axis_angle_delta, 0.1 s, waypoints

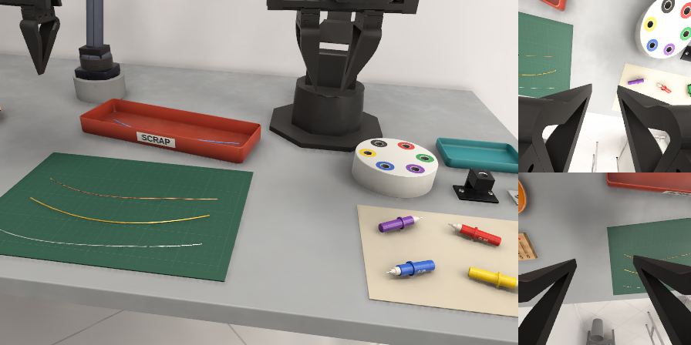R 286 32 150, 3 -1 -100, 5 100 -1, 66. L 339 452 177, 0 1 -100, -15 99 1, 29. Camera 806 422 326, -86 -8 -51, -12 99 4

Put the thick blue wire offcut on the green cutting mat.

right position: 0.0 0.0 0.0; rotation: -0.91 0.39 0.17 0.2
left position: -1.6 -3.2 -1.0; rotation: 0.00 -0.02 1.00 8.4; gripper: 1.8
